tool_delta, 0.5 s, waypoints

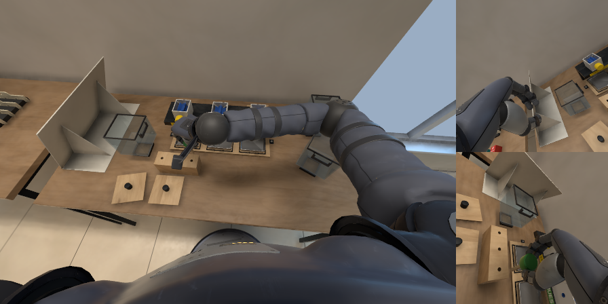R -131 462 322, -3 98 20, -80 -14 59, 25, tips 15 26 124, 24 67 125, 6 66 125, -10 41 57, -21 40 52. L -460 229 210, 0 97 25, -1 25 -97, 16, tips 15 -31 124, 24 -62 125, 7 -62 125, -9 -40 66, -21 -39 60. Base. Camera 1405, 0 85 52, 100 0 0

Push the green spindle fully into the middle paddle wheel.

R487481506475467503485t503536486i498483494m499482492r500502498l500501499 L500500500t499501500i500500500m500499500r500500500l500500499 B500500500
